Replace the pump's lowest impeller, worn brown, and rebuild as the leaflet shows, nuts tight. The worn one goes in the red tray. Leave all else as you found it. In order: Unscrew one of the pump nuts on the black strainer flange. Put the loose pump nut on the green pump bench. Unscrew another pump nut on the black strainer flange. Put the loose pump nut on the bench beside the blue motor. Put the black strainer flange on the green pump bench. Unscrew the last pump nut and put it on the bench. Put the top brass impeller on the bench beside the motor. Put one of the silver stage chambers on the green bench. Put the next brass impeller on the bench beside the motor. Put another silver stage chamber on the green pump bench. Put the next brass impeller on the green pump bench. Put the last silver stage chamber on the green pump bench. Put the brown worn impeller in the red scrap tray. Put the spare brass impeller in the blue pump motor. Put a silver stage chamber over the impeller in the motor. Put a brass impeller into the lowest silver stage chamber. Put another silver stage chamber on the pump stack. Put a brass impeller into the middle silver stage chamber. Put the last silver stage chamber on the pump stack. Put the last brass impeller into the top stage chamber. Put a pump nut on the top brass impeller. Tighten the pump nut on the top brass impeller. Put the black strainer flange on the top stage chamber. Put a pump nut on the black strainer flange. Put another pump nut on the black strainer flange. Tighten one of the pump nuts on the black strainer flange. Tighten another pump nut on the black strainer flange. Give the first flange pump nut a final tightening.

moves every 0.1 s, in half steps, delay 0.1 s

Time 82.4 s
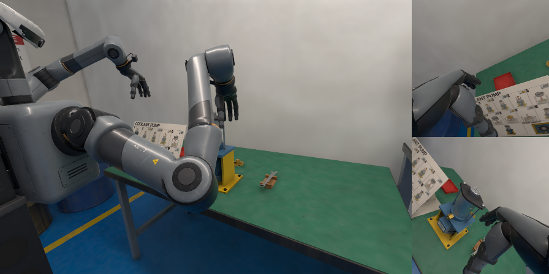C516 R514534420500600500527500596096t517487622i529606624m506607625r482607621e489546333 L420509488500600500474500404096t517513622i529394623m506393625r482393621e326483467

hold
Lm500502500
Lm500519499r501511502
Lm500544486r504542495
Li500501500m500555464r505563468
Lm500542457r504552450
Lm500519469r501525456
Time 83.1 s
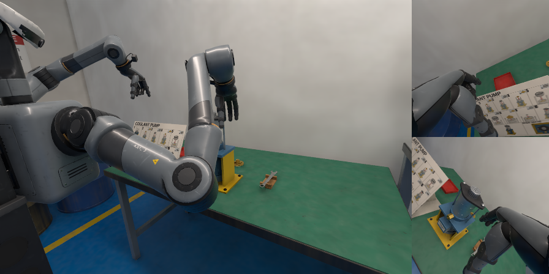C516 R514534420500600500527500596096t517487622i529606624m506607625r482607621e489546333 L420509487500600500474500404076t517513622i529395624m506446601r487448604e326483467

hold
Lm500502493r500501493
Lm500500495r500499495
Rm500498500
Rm500481499r501490501
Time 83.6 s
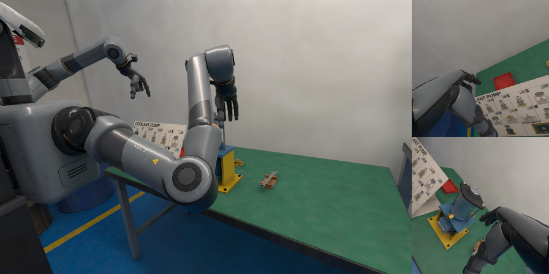C516 R514534420500600500527500596096t517487622i529606624m506607625r482607621e489546333 L420509487500600500474500404071t517513622i529395624m506456576r487460568e326483467

Rm500456486r504458495
Ri500499500m500444464r505437468
Rm500458457r504448448
Rr501476454
Rm500495486r500496476
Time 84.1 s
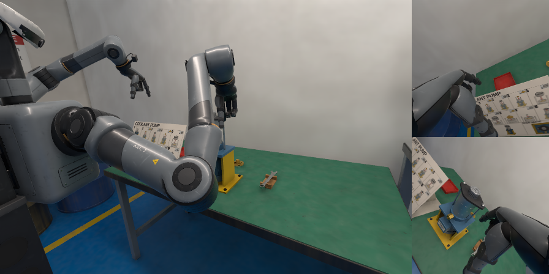C516 R514534420500600500527500596072t517487622i529605624m506546586r487541582e489546333 L420509487500600500474500404071t517513622i529395624m506456575r487460567e326483467

Rm500498494r500500492
Ri500499501m500500495 Li500501501
R500498500t500506502i499489502 L500498500t500494502i499511502
R500494500t500511502i498483500 L500496500t500489502i498517500
Rt500512502i499486499 L500494500t500488502i499514499
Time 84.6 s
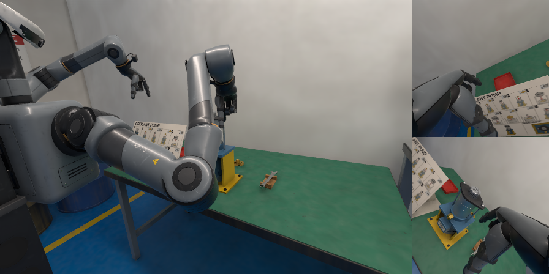C516 R514534420500600500527500596065t517490623i528598625m506544575r487540567e489546333 L420509488500600500474500404065t517510623i528402625m506456575r487460567e326483467

Rt500511499i499490492 Lt500489499i499510492
Rt500509494i499490486 Lt500491494i499510486
Rt500510490i499490486 Lt500490490i499510486
Rt500512485i499490491 Lt500488485i499510491
R500498500t500511488i499490497 Lt500489488i499510497
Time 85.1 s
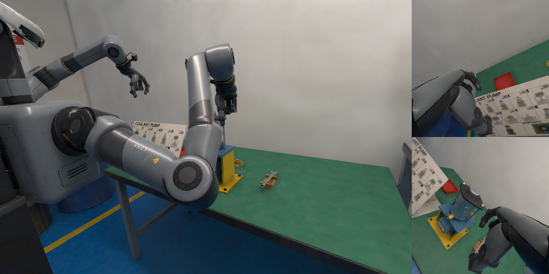C516 R514534420500600500527500596035t517509617i527577610m506544575r487540567e490546333 L420509488500600500474500404036t517491617i527423610m506456575r487460567e326482466

R500492500t500510493i499489500e500492500 L498492499t500490493i499511500e500492500
R498480499t500510498i499489500e500480500 L498480499t500490498i499511500e500480500
R498466499t500512500i499495500e500466500 L500466500t500488500i499505500e500466500
R498454499i500496500e502458501 L500454500i500504500e501458498
R500448500i500499500e504454505 L498448499t500493500e501456498
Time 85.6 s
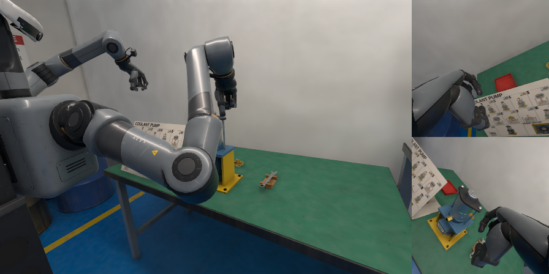C516 R514528420500600500527500596011t517526608i525564609m506544575r487540567e490542333 L420503488500600500474500404012t517474608i525436609m506456575r487460567e326478466

R500454500t500495499i499496499m500500499r500500499e503456502 L498454499t500505499i500503499m500500499r500500499e500458500
R500460500t500498499i499495498m500500497r500500497e500460500 L500460500t500502499i499505498m500500497r500500497e500460500
R500462500t500500499i500501500m500500501r500501500e500460500 L500462500t500501500i500499500m500501500r500500499e500460500
R500460500t500503500i500502501m500500501r500500501e500460500 L500460500t500497500i500498501m500500501r500500501e500460500
R500460500e500460500 L500460500m500500502e500460500
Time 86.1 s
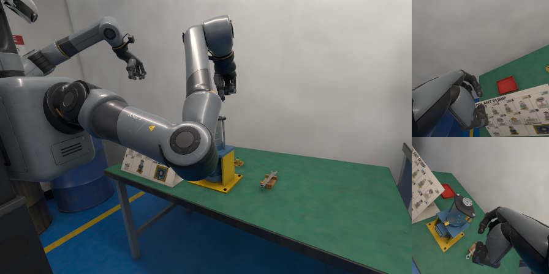C516 R514516420500600500527500596008t517527607i525560608m506544574r487540566e490530334 L420491487500600500474499404008t517473608i525440608m506456574r487460565e326467466

R500460500t500501500i500498499m500500499r500500499e500460500 L500460500t500499499i500502499m500499500r500500501e500460500
R500460500t501504498i500495497m500500497r500500497e498460499 L500462500t501496498i500505497m500500497r500500497e500460500
R498458499t500502500i500501500m500500501r500500501e500458500 L500458500t500498500i500499500m500501500r500501500e500458500
R498460499m500500501r500500501e498460499 L500460500t500499501m500501501r500500501e500460500
R500462500r500500502e498462499 L500460500i500497502m500500502e500460500
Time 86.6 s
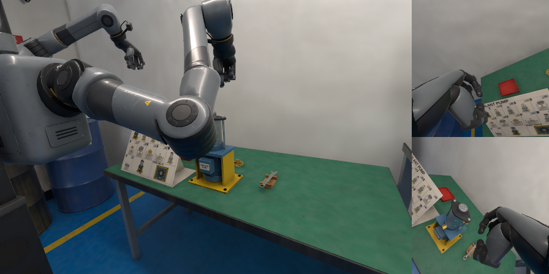C516 R514504420500600500527500596005t518531607i525560608m506544574r487540566e490519334 L420479488500600500474500404004t518469607i525440608m506456574r487460566e326455466

R500464500e498462499 L500464500e499462502
R500472500e495468497 L500474500e498466503
Re497482498 L498488499
hold
hold
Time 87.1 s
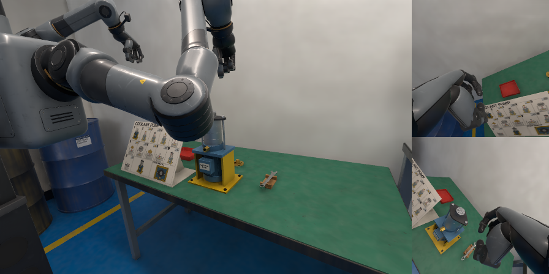C516 R514498420500600500527500596006t517531607i525562609m506544575r487540567e490510333 L420473487500600500474500404006t517469608i525438609m506456575r487460567e326446467

R500496500
L500498500
hold
B500500498
B500500493
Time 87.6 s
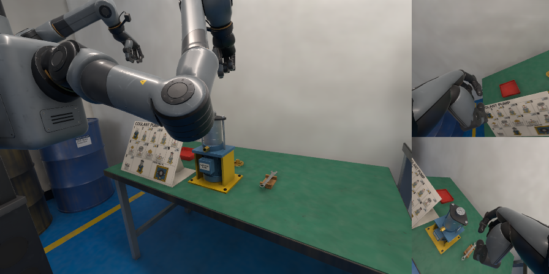C516 R514498420500600500527500596006t517531607i525562609m506544575r487540567e490510333 L420473487500600500474500404006t517469608i525438609m506456575r487460567e326447466

B500500486
B500500479
B500500473
B500500467
R501500498 L501498498 B500500462
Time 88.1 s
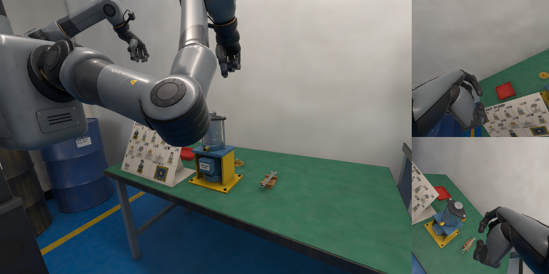C516 R518498410500600500534500594006t517531607i525562609m506544575r487540567e488510327 L428473484500600500467499406006t517469608i525438609m506456575r487460567e332447469

B500500457
L501500498 B500500451
R499500497 B500500446
L501500498 B500500441
B500500437
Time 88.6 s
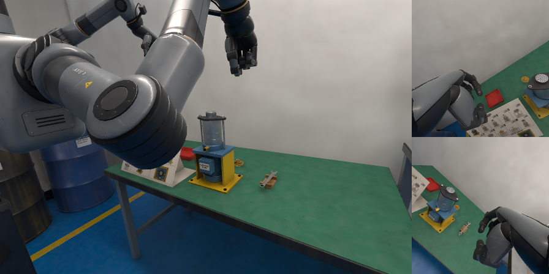C516 R523498382500600500550500586006t517531607i525562609m506544575r487540567e479511307 L448473472500600500450499413006t517469608i525438609m506456575r487460567e350447474

B500500433
B500500429
B500500425
R499498497 L501498498 B500500422
B500500420
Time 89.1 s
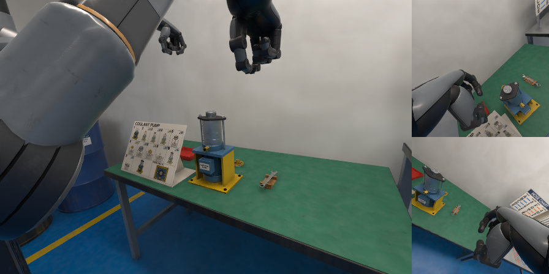C516 R522498342500600500571500570006t517531607i525562609m506544575r487540567e460511282 L473473448499600500429499429006t517469608i525438609m506456575r487460567e378447476

B500500418
B500500416
B500500414
B500500414
B500500414
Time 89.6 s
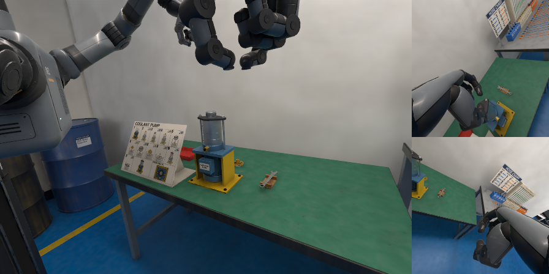C516 R507498297500600500589500545006t517531607i525562609m506544575r487540567e430511259 L494473412499600500411499455006t517469608i525438609m506456575r487460567e412447469

B500500414
B500500415
B500500416
B500500418
B500500420
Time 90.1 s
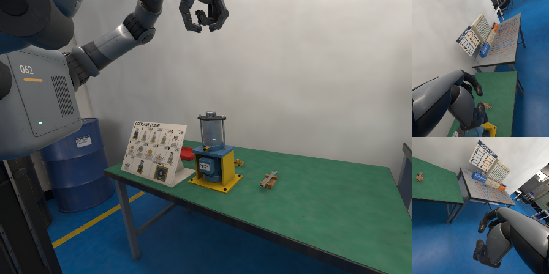C516 R478498258500600500599500514006t517531607i525562609m506544575r487540567e393511246 L502473371499600500401499485006t517469608i525438609m506456575r487460567e442447451

B500500423
L499500502 B500500426
B500500430
B500500434
B500500438
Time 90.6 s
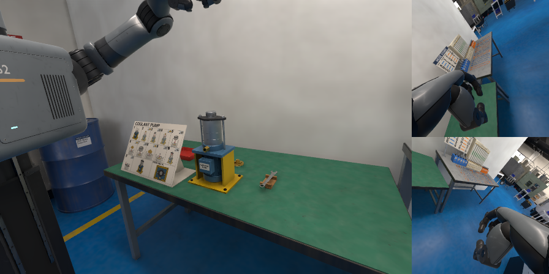C516 R443498232500600500599500486006t517531607i525562609m506544575r487540567e358511245 L498473335500600500401499513006t517469608i525438609m506456575r487460567e463447428

R502500501 B500500443
B500500448
L501500503 B500500453
R501498503 B500500458
B500500465
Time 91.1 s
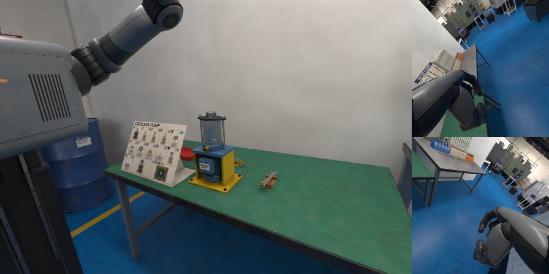C516 R415498221500600500594500466006t517531607i525562609m506544575r487540567e332511251 L489473311500600501406500533006t517469608i525438609m506456575r487460567e473447407

B500500471
R502500501 B500500476
B500500482
R503500502 L501500503 B500500489
B500500495
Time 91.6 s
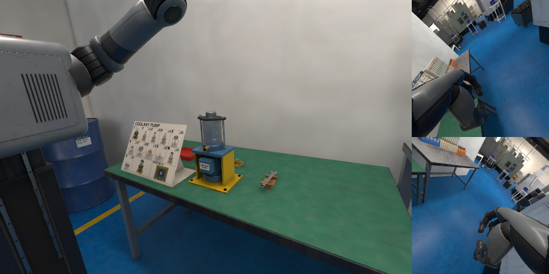C516 R401498218500600500591500458006t517531607i525562609m506544575r487540567e320511256 L483473300500600501409500542006t517469608i525438609m506456575r487460567e477447396

B506500499
B518500500
B532500501
R511504493 B544500501
B553500501
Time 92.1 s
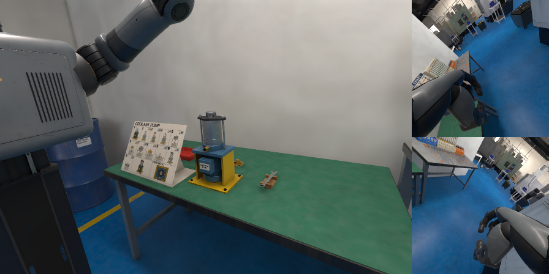C516 R408497214501600499590499457006t517531607i525562609m506544575r487540567e326510253 L490472296500600500409500542006t517469608i525438609m506456575r487460567e484447392

B558500500
L502500501 B559500500
B556500500
B548500500
B538500500
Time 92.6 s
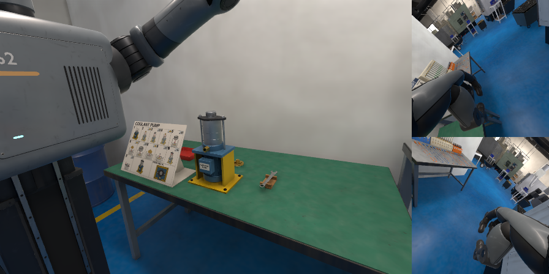C516 R437498200500600500590500457006t517531607i525562609m506544575r487540567e353510240 L520473283499600501409499542006t517469608i525438609m506456575r487460567e512447380

B526500500
B512500500
B502500503
B499500509
B499500518
